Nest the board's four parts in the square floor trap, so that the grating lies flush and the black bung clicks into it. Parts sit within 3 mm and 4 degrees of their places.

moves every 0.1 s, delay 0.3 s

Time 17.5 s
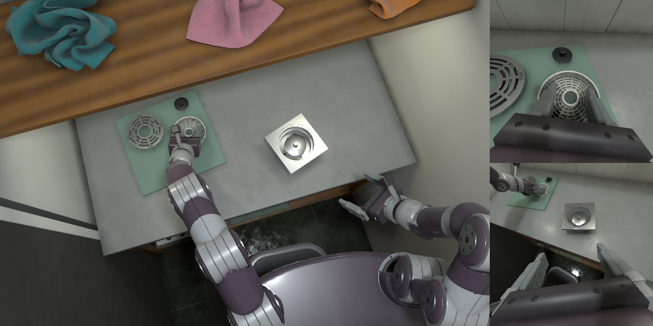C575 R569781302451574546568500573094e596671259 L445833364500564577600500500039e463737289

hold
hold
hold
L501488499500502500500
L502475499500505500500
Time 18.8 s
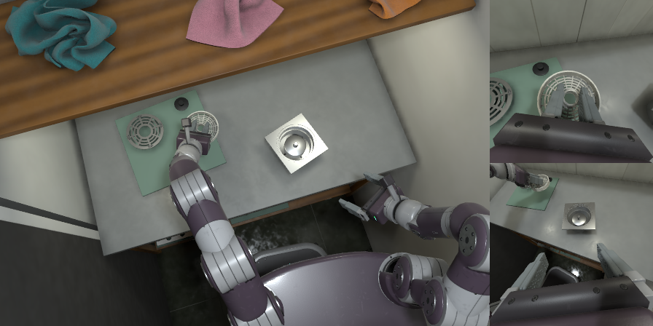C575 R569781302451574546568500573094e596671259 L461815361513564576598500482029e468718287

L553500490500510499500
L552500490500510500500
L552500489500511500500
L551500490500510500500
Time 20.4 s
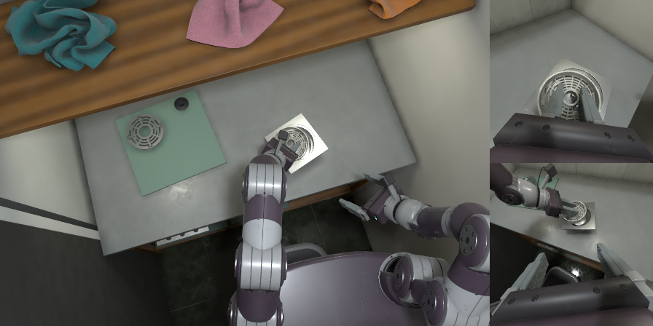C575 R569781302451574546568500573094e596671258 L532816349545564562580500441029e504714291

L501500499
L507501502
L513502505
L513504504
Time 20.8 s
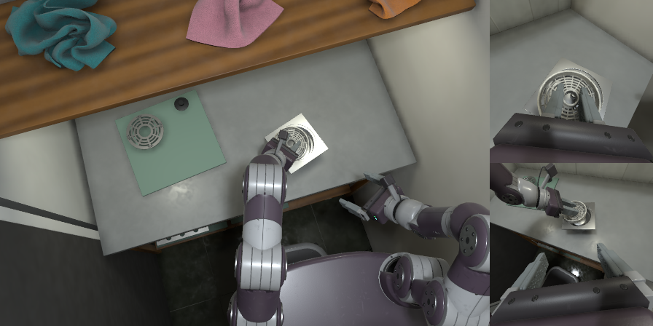C575 R569781302451574546568500573094e596671258 L532816349545564562581500441029e504714291

L508505501
L503505500
L501507499
L500508499
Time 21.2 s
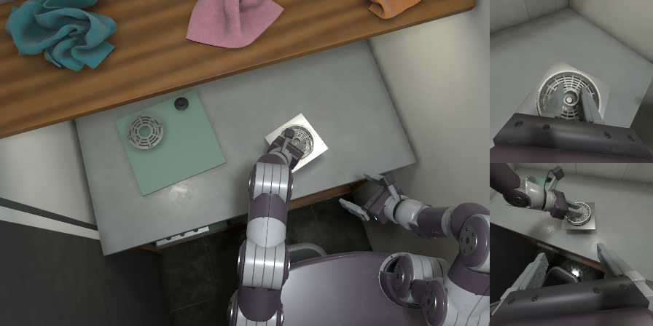C575 R569781302451574546568500573094e596671258 L537818351545564562581500441029e508716292

L499508499
L500510498
L501509499
L500506499
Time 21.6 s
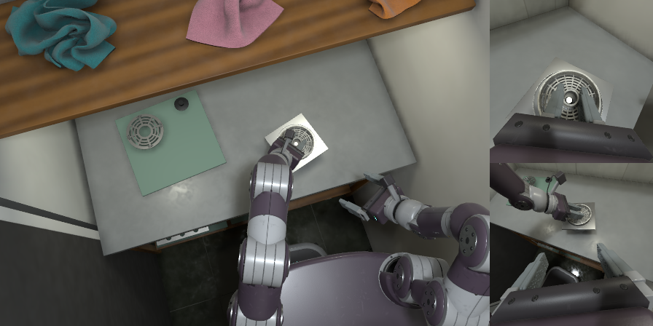C575 R569781302451574546568500573094e596671258 L537821352545564562581500441029e508719292

L500504499
hold
hold
hold
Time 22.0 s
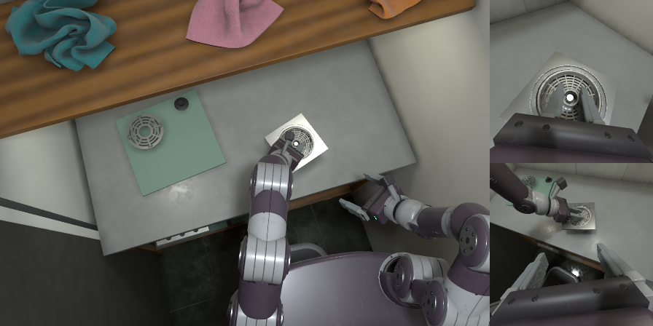C575 R569781302451574546568500573094e596671258 L537825352545564562581500441029e509722293

hold
hold
L500500499500500500519
hold
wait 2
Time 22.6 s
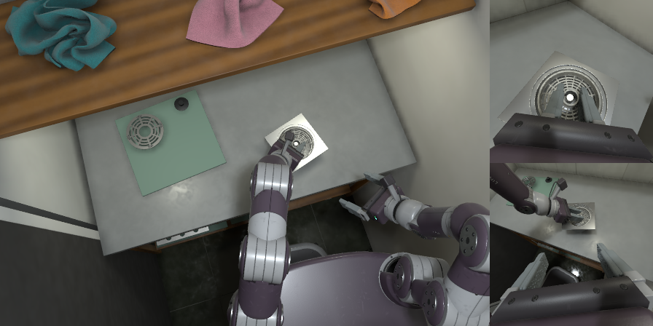C575 R569781302451574546568500573094e596671258 L537826352545564562581500441035e509723293

L499492499501499500500
L498481499501497500500
L489474500501495500536
L473475502501492500500
L459482502501491499500
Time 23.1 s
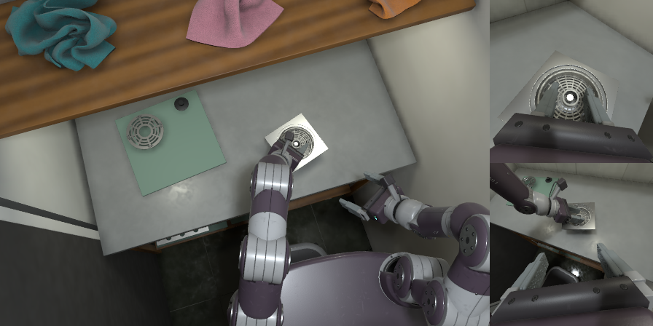C575 R569781302451574546568500573094e596671258 L537825352545564562581500442048e509722293

L450493503501491499500
L446500504501490500500
L445502503501490500500
L445501503501490500500
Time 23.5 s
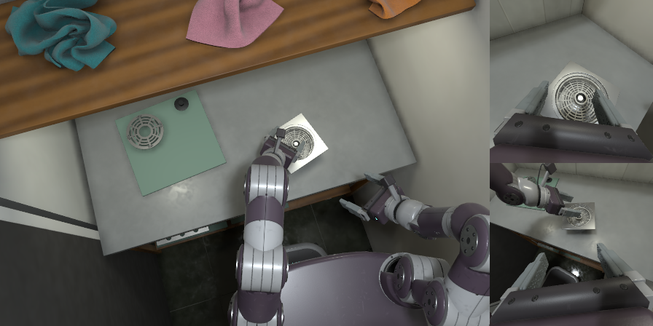C575 R569781302450574546568500573094e596671258 L527815352538563568587501451084e503713290

Re500500499 L446501503502490500500e470503500
L446501502502490500500
L445502502501490501500
L445502502501490501500
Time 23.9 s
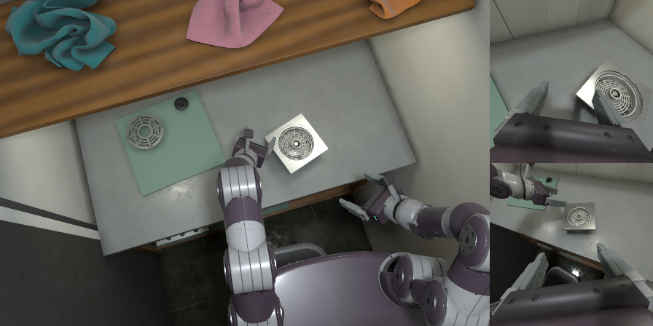C575 R569781302450574546568500573094e596671258 L502815354528562573593500464084e490714289

L446501502501490500500
L445501503501489500500
L446501502501489500500
L445501502501490500500
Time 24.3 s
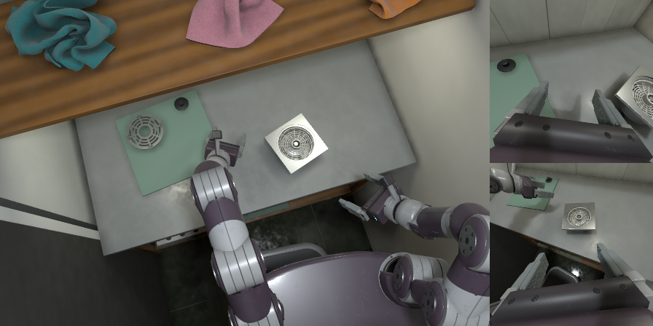C575 R569781302451574546568500573094e596671258 L478817355517560578597501477084e477717288

L444501502501490501500
L445501503501490501500
L445502502501489500500
L445502502502489500500
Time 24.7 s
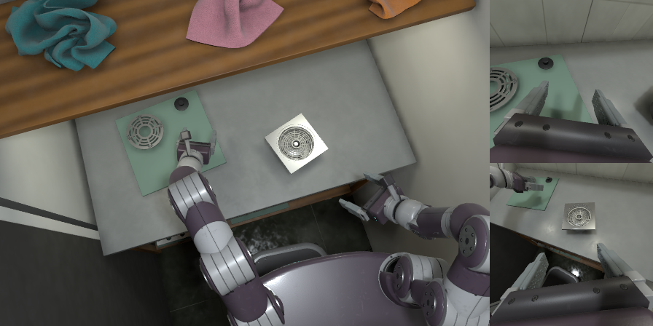C575 R569781302451574546568500573094e596671258 L454817356506559580600501492084e465720285

L446502502502490501500
L448503502501490501500
L449505502501490500500
L458505501501492500500
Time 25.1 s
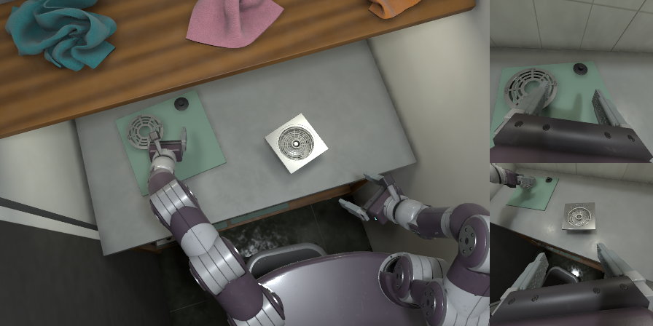C575 R569781302451574546568500573094e596671258 L429819357493558581600500508084e455726282

L470504500501494501500
L480502500501495501500
L489501500
L495499501
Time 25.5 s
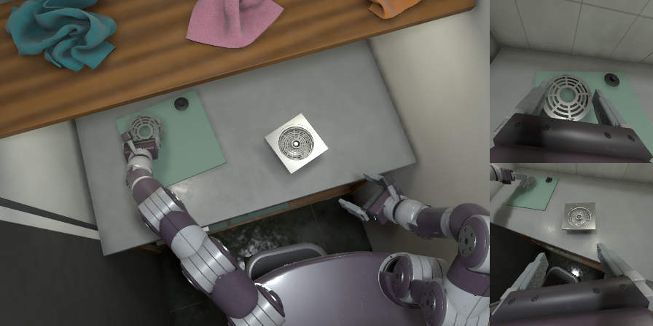C575 R569781302451574546568500573094e596671258 L407821358483557581598500520084e448735280

L500499500500499500500
L501498500
hold
hold
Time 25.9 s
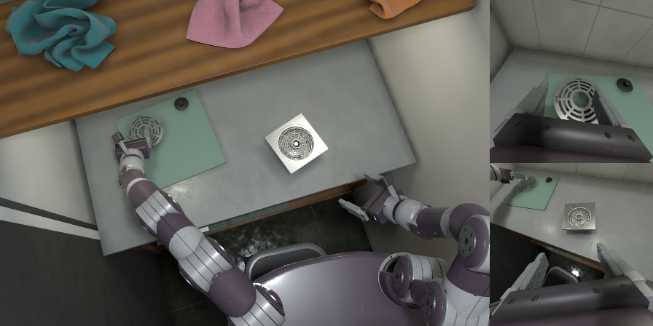C575 R569781302451574546568500573094e596671258 L401822358480556580597500524084e446739279

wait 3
L496506503500500500474
L491513507
L491516506
L494515503501500500500
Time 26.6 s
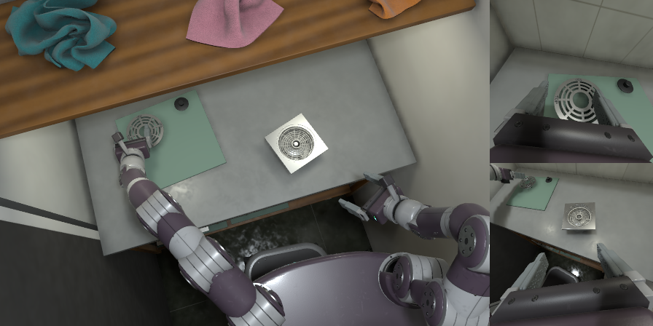C575 R569781302451574546568500573094e596671258 L401822358479556580597500525084e446738279

L498512501
L500508499
L501504499
L501503499
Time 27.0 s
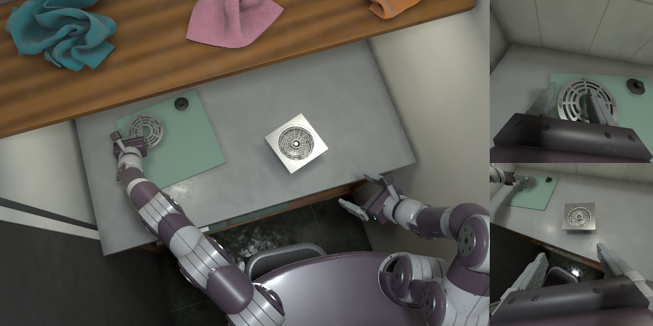C575 R569781302451574546568500573094e596671258 L397829361480556580597500525058e445749279

hold
hold
hold
L501498499500500500478
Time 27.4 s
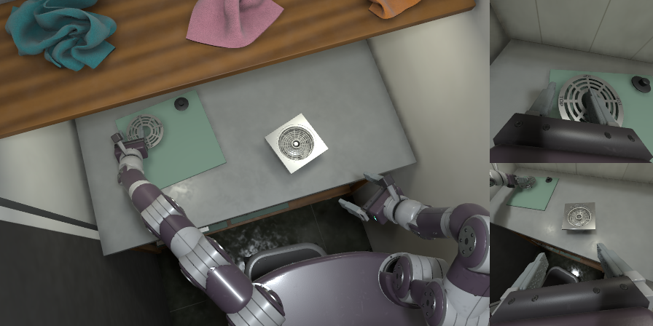C575 R569781302451574546568500573094e596671258 L397832361479556581597500525058e445753279

hold
hold
hold
hold
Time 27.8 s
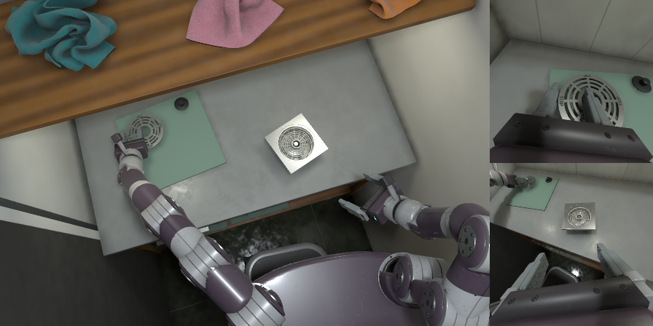C575 R569781302451574546568500573094e596671258 L397832361479556581597500525043e445753279

hold
L502487500500502500492
L505473500500505500500
L515463499500508501500
L529461498500510500500
L544471498500511500500
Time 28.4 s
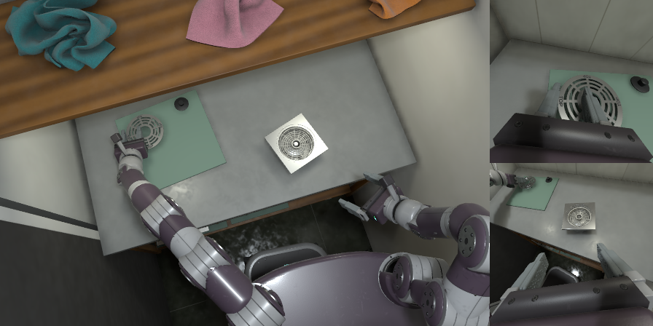C575 R569781302451574546568500573094e596671258 L397831361481556581597499524042e445751279

L554486498500511500500
L559495498500511499500
L558498497500511499500
L558499497501511499500
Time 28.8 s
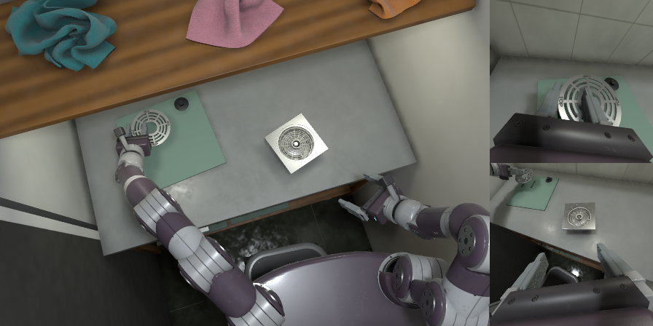C575 R569781302451574546568500573094e596671258 L409817361491556582599500511042e447733279

L559499497501512499500
L559499497500512500500
L559499497500511500500
L559499496501511500500
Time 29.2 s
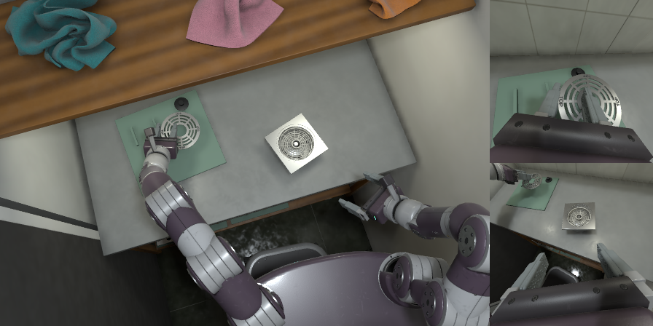C575 R569781302451574546568500573094e596671258 L434816360504556583600500495042e455726282

L558498496501511499500
L557499496500511499500
L559500496500512500500
L558499496500512500500
